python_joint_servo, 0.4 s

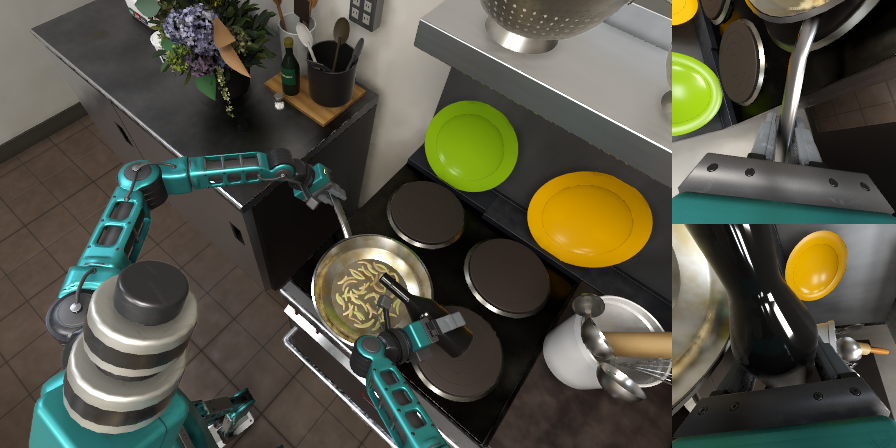R joints 94 27 -115 105 -164 85 26, 599 -136 108, 92 -24 -32, 30 -13 95, 72. L joints 78 55 -84 79 -90 43 -95, 635 290 61, 58 -34 -74, -67 32 -67, 24. Torso joints 222. Camera 235 -146 930, 34 37 -86, 79 -61 5
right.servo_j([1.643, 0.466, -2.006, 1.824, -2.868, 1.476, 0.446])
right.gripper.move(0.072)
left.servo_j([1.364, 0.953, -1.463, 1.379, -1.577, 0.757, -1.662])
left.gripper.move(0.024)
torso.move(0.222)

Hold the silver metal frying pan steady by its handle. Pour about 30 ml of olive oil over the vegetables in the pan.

right.servo_j([1.754, 0.357, -2.258, 1.833, -2.857, 1.563, 0.504])
right.gripper.move(0.062)
left.servo_j([1.392, 0.956, -1.503, 1.381, -1.559, 0.745, -1.667])
left.gripper.move(0.000)
